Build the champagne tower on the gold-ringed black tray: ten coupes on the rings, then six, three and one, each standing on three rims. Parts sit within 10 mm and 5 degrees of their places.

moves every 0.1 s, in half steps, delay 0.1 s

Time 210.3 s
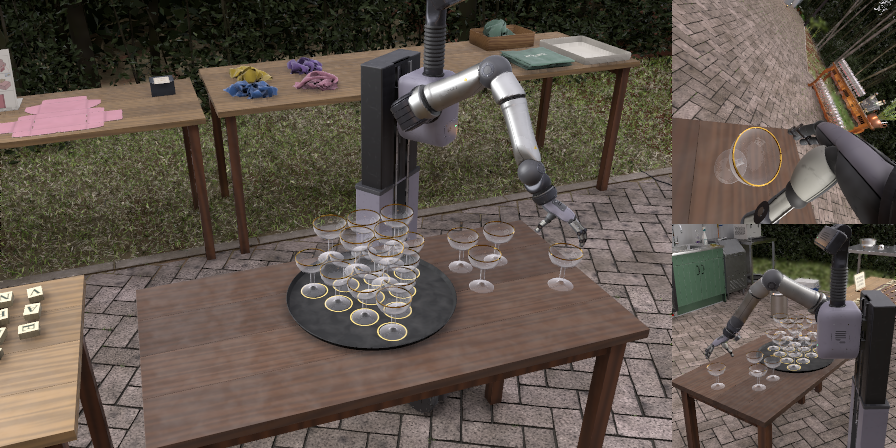C529 R651727636499600500586501450081t513479597i517599600m503600599r490601596e606629691

R528504507
hold
hold
hold
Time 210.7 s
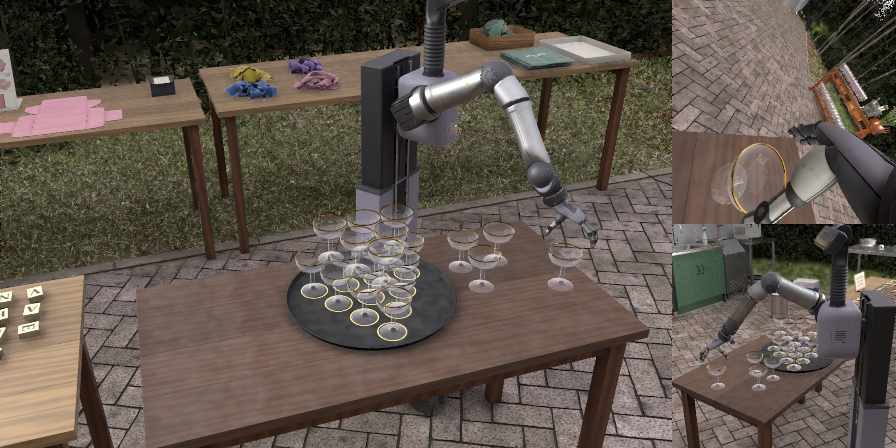C529 R654728637500600500587500451081t513479597i517599600m503600599r490601596e606631691

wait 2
R497498502
hold
R497498502
hold
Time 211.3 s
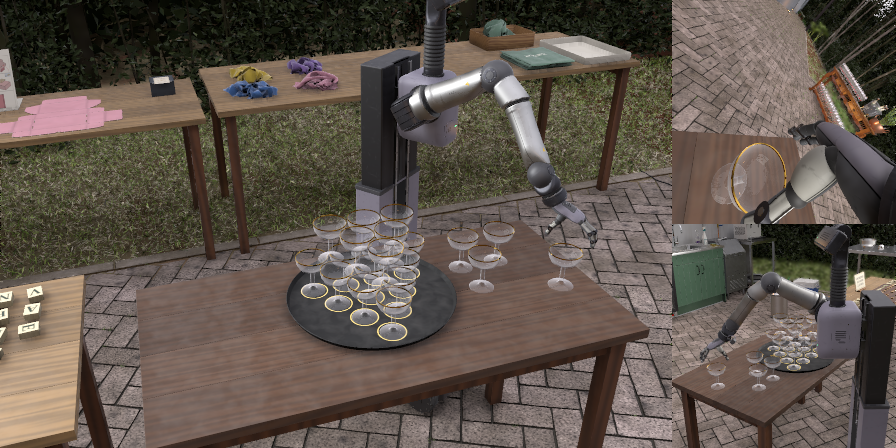C529 R654728637500600500587500451081t513479597i517599600m503600599r490601596e606630691

hold
R500510503500498500500
R500524503
R500540503
R500548503
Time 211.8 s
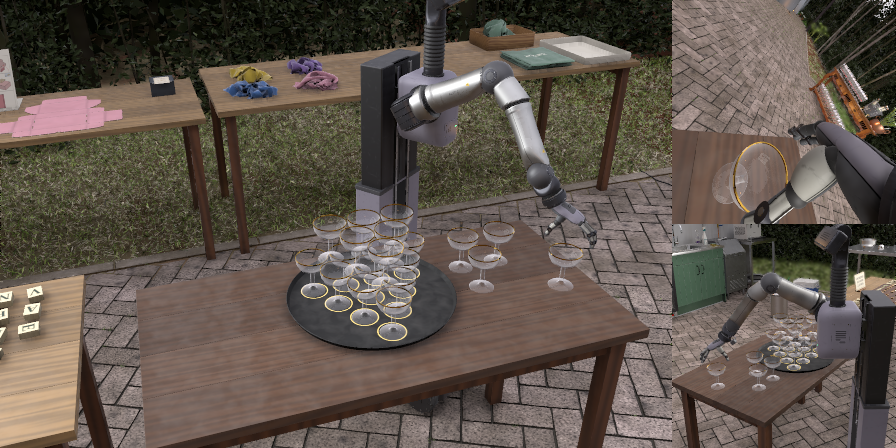C529 R654729637500600500587500451081t513479597i517599600m503600599r490601596e607632690

R498546501
R498538501
R500524503
R500512503
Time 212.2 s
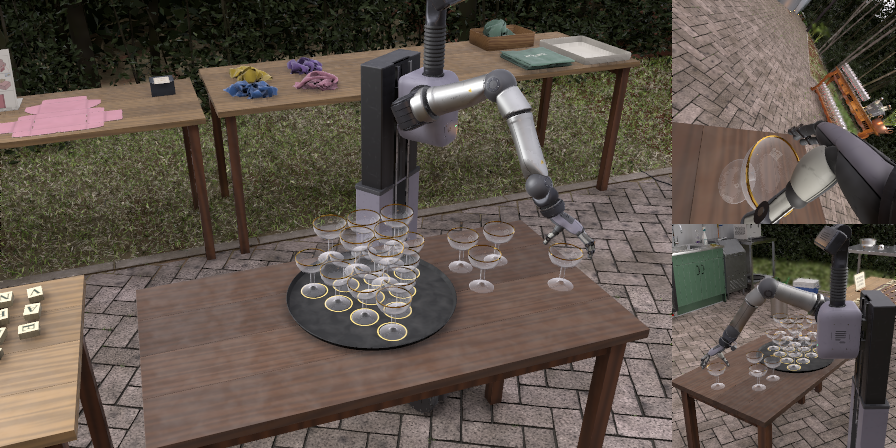C529 R654738637500600500587500451081t513479597i517599600m503600599r490601596e609638688

hold
hold
hold
Rt500507504i500483505m500491505r500491505
Rt500512506i500479506m500488506r500487506
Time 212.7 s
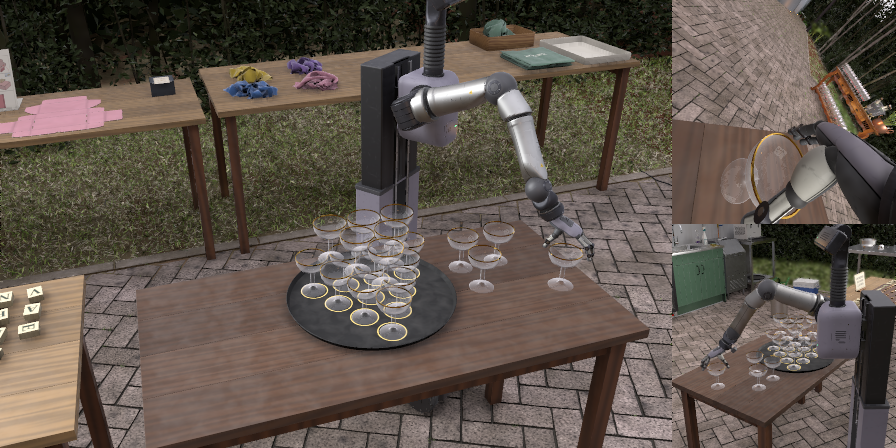C529 R654739637500600500587500451081t513480598i517597601m503599600r490599597e609638688

Ri500482505m500488505r500487505
Rm500488502r500489502
Rt500494496i500499500m500489500r500488501
Rm500487500r500487500
